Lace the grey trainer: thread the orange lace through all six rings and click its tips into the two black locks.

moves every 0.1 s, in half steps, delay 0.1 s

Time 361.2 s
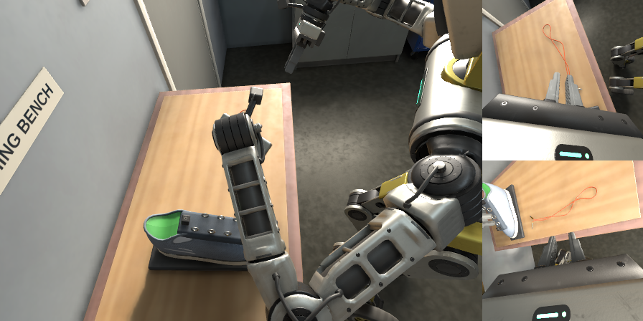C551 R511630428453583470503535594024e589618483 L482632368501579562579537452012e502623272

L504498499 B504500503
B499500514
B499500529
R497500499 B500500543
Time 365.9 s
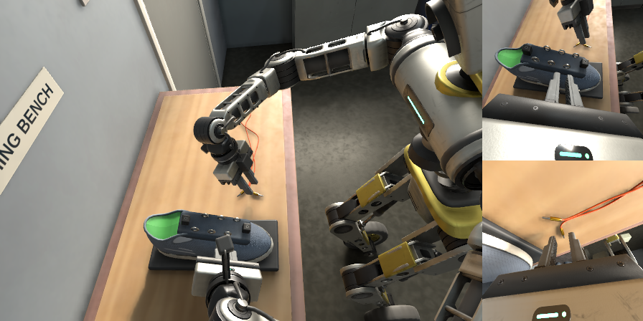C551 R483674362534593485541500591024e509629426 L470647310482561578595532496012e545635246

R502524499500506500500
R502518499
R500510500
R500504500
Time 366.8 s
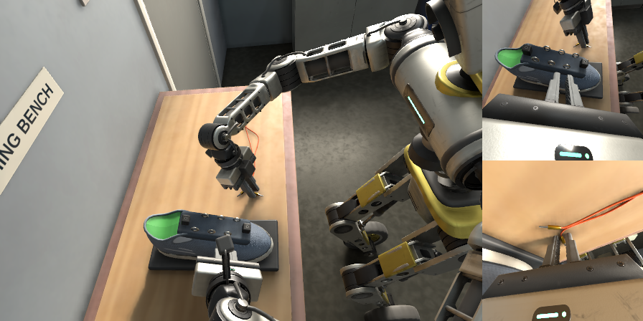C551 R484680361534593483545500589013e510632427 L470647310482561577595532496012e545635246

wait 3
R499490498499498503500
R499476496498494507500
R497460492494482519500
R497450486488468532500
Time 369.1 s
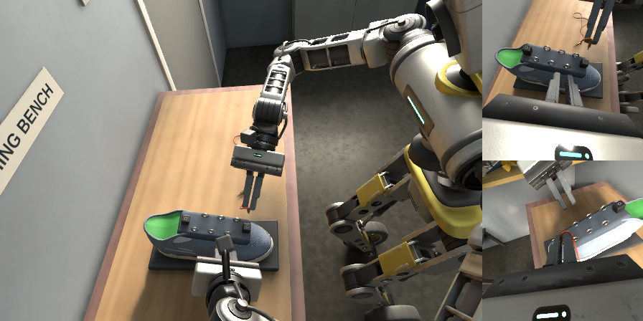C551 R483646329475547416403486521006e516633444 L470647310482561577595532496012e545635246

R501504478489476525500
R499506490494488513500
R499504496498496505500
R500502500501498502500
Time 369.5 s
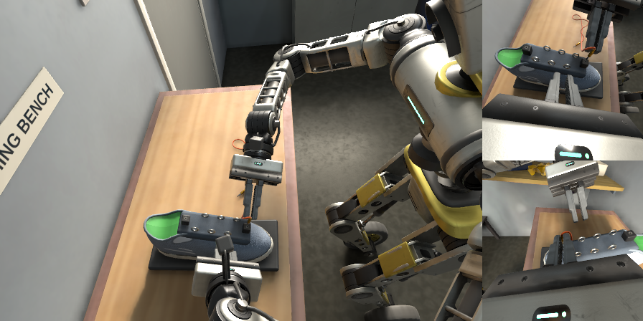C551 R483646324483536408405469506006e516634442 L470647310482561577595532496012e545635246

hold
hold
hold
hold
R499504498
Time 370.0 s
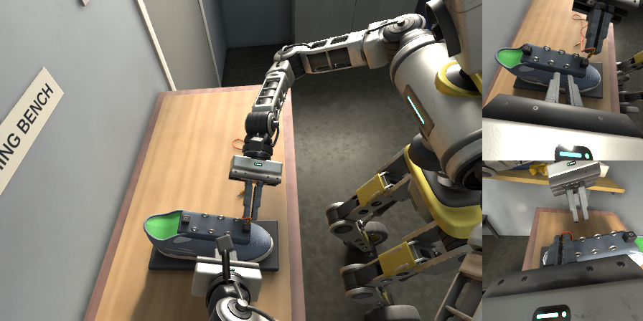C551 R483646324484536408406468504006e516634442 L470647310482561577595532496012e545635246

R497508499
R496512499
R496514501e500498500
R494516502
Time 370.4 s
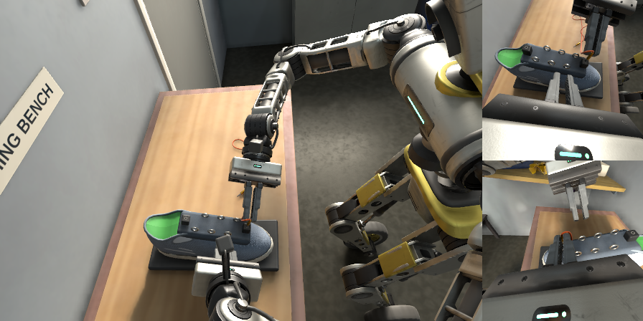C551 R483648324484535408405468504006e516635442 L470647310482561577595532496012e545635246

R492516501
R492520501
R492522501
R490526501
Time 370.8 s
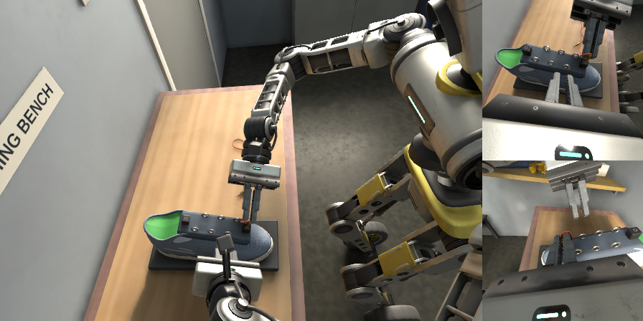C551 R482650324484534407406467504006e517635442 L470647310482561577594533496012e545635246

R488530502
R490528501
R488530502
R488532502
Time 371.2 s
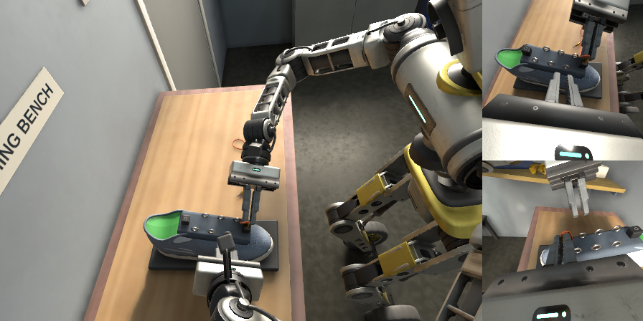C551 R482651324484532407406467504006e517637442 L470646310482561577594533496012e545635246

hold
hold
R490528501
R490522501
R494514500
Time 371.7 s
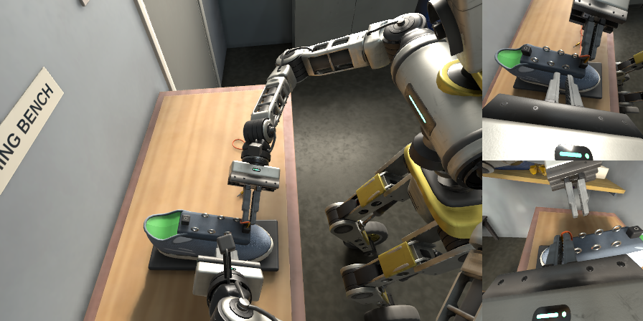C551 R482651324484532406406467505006e517637442 L470647310482561577594533496012e545635246

R496504501
R498500501
R500496500
R500494500
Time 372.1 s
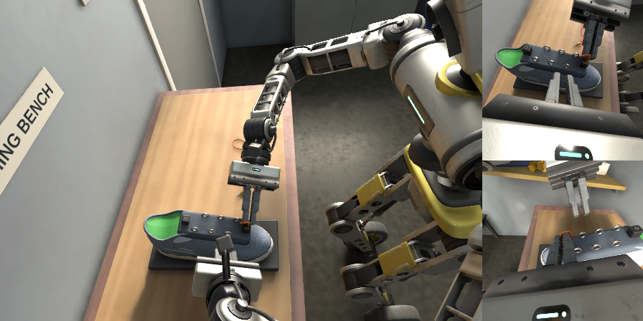C551 R482651324484535408405468504006e517636442 L470647310482561578595532496012e545635246

hold
hold
R500498500500500500510
R501498502
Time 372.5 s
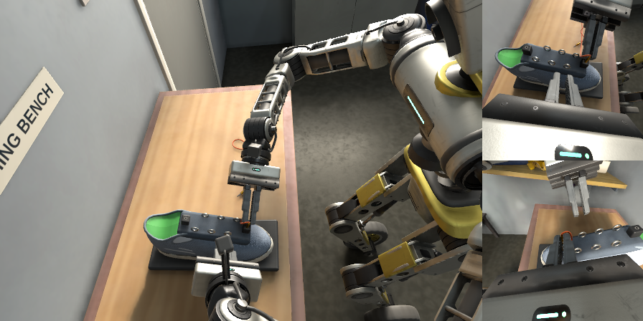C551 R482651324484536408405468504006e516635442 L470647310482561578595532496012e545635246

R504498518
R506494536501502497500
R504498556504512492500
R501508570507524485500
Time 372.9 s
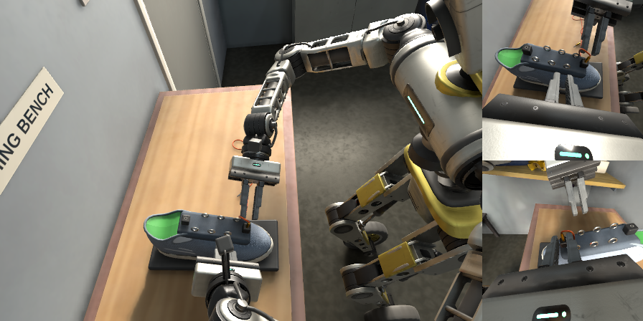C551 R483649328483537408405468505015e518634445 L470647310482561578595532496012e545635246

R497526584512542475500e543520553
R493540596517556469500e550534546
R491548603517564464500e546524541
R490550601517564463500
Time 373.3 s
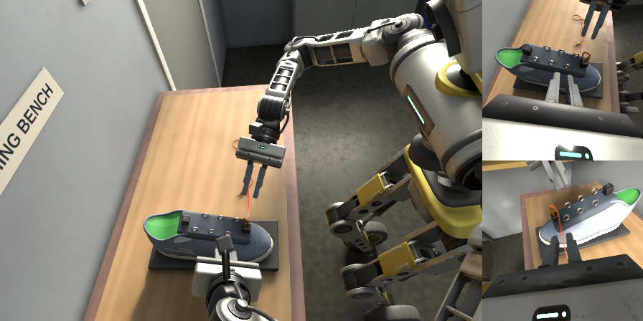C551 R483653342469546417405480525016e526637456 L470647310482561578595532496012e545635246

R492554589516556467500
R496556573514546474500
R499558551511532482500
R500556530506518487500
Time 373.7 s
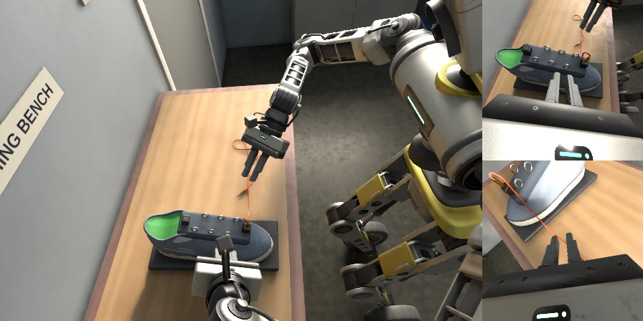C551 R481665365450566444424498565016e533640462 L470647310482561578595532496012e545635246

R500544513
R501528504501502497500
R500514500
hold
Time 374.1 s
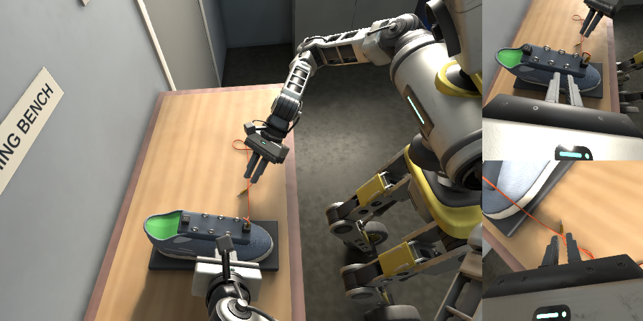C551 R481675369450571450430500571016e536642463 L470647310482561577595532496012e545635246

hold
hold
R496500495500502500497
R490500489500504500500
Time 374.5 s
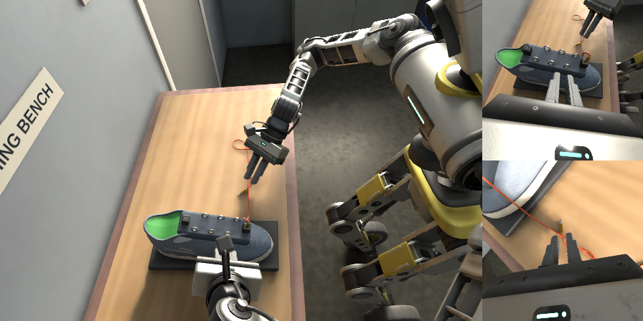C551 R481675369450571451430500571014e536643462 L470647310482561577595532496012e545635246

R483500482500506500500
R478498478501506502500
R478500478501506502500
R480502479500506500500
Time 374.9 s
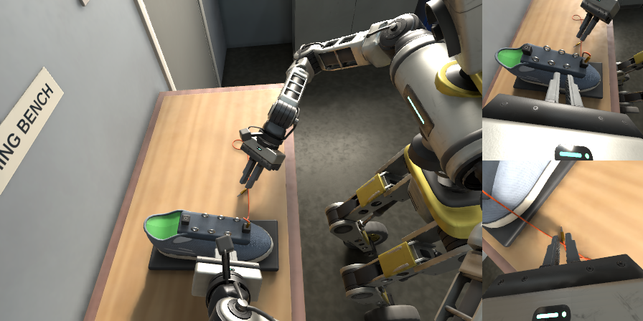C551 R477675365448571453433500574013e533645458 L470647310482561577595532496012e545635246

R487508487
R494512496500504500500
R502514499
R505514502
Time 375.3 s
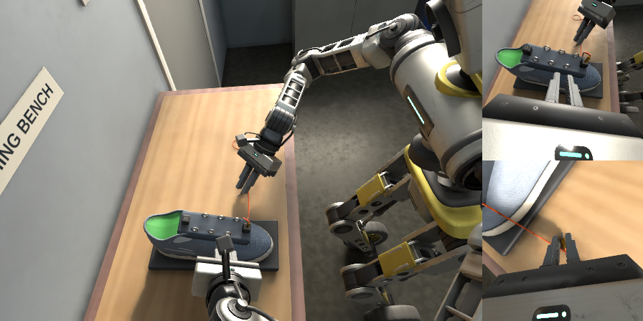C551 R474677362446571454435500576013e531647454 L470647310482561577595532496012e545635246

R504512505
R504510505
Re500494506
hold
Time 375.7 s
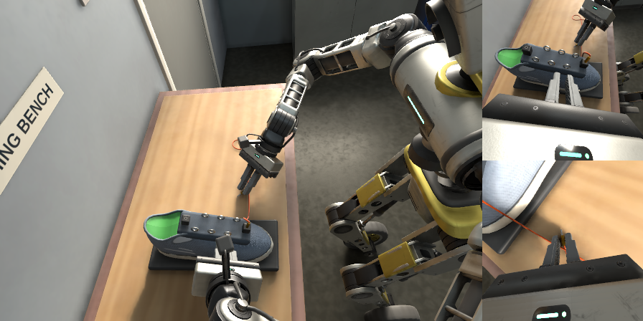C551 R475679363446570454436500577012e532648454 L470647310482561578595532496012e545635246

hold
R503504501500500500488
hold
R501504502
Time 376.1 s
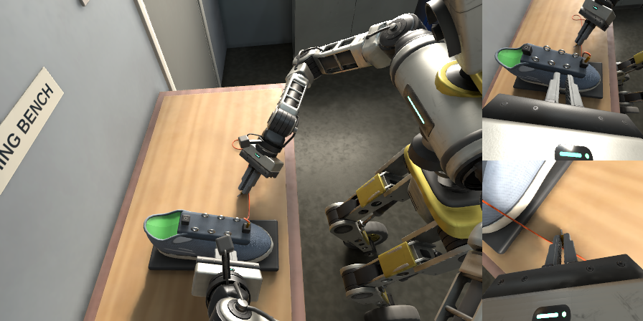C551 R475679363445570454436500576006e532647455 L470647310482561578595532496012e545635246

R501504502501500497500
hold
hold
R501492502 L502500506500504500503
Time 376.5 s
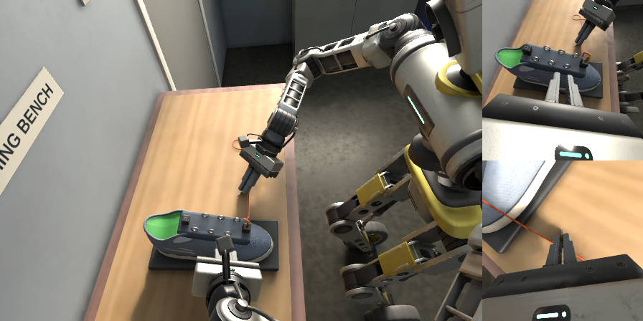C551 R475679363446570454435500576006e532647455 L470647310482561578595532496012e545635246

R502480499501498502500 L506500511500508500500
R499462490498490507500 L510498518502510499495
R499454479496482514500 L513498521502514499500
R500454468493472522500 L517498524502516499500
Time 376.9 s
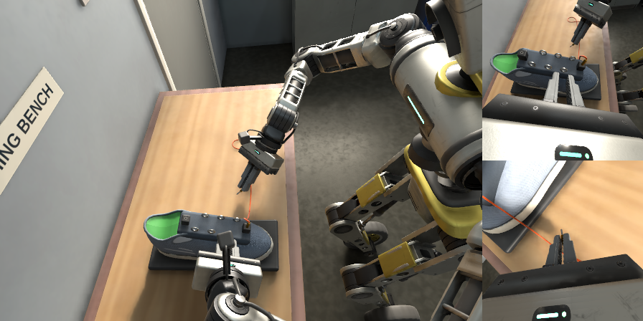C551 R476675362446569452433499574006e531645455 L471647312486560579594532492015e544635247

R500458462490464527500 L517498524504516499500
R501460460489462529500 L515498525504516499500
R503460459489462531500 L514500523502514499500
R505460458489462529500 L513498521502512499500
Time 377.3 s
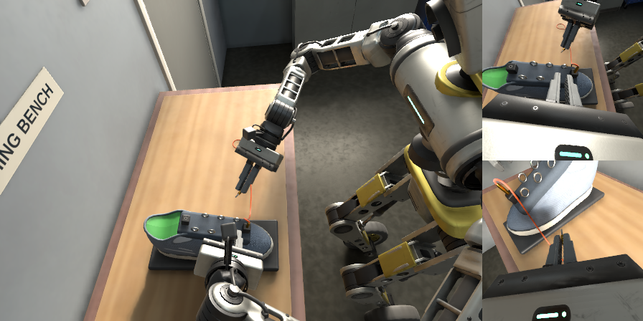C551 R476665355448556435418489557006e530643457 L474646317496559581593532481010e541636250

R503462459491462529500 L512498517502512499500
R503470459491468524500 L506500513502508499500
R503478459494474519500e475474488 L504500507500504500500
R503488459496482514500e476484481 L503500503500502500500
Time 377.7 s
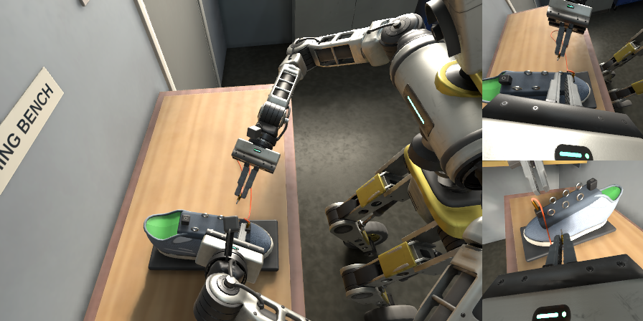C551 R476657344459539418409473533006e527638457 L477646321503558582591532474010e539637252

R502494461496490508500e481498475
R500502470499496503500
R499502479
R500502487
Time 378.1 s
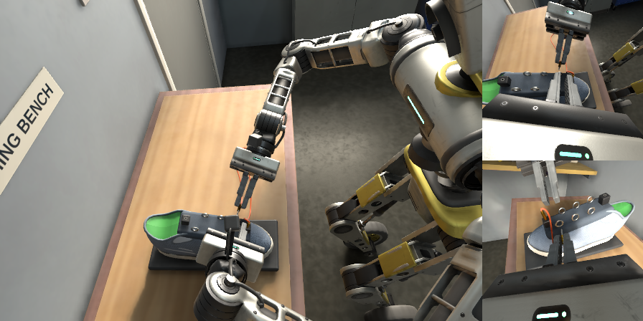C551 R476656337462536414409468527006e523637452 L477646322504558582591532473010e539637252

hold
hold
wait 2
R499498498 L498508505
R499496496500502500500 L496516512
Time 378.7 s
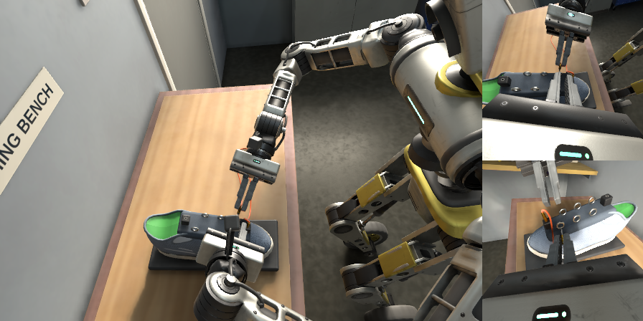C551 R476656336462536415409468527006e522638450 L477646322504558582591532473010e539637252

R499496492 L493522517
R500496487 L492522520500502500500
R497494486 L493518517
R497494486 L496514512
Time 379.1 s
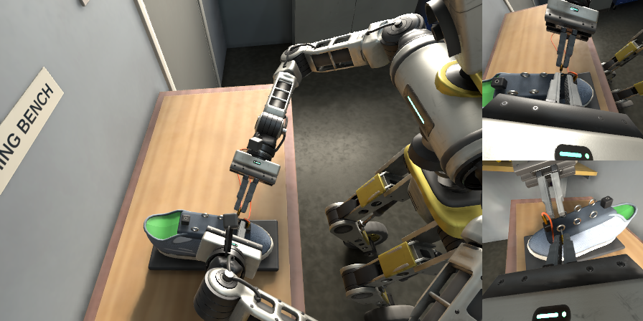C551 R476655335462536415409468527006e522639449 L476650324504558582591532473010e538638254

R497494486 L498510507
R497494486 L499508504
R498496488 L499504503
R499496492
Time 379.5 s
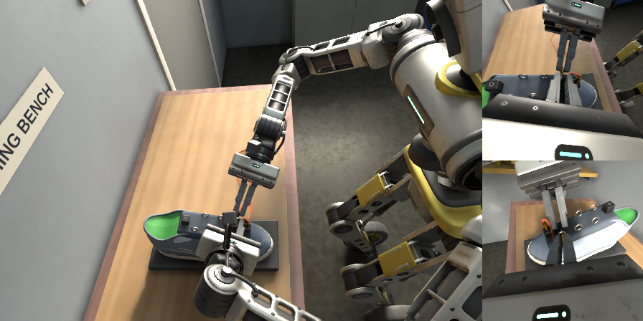C551 R476654331462536415409468528006e520639446 L475653327504558582591532473010e537639256

hold
hold
hold
L500500500500500500490
hold
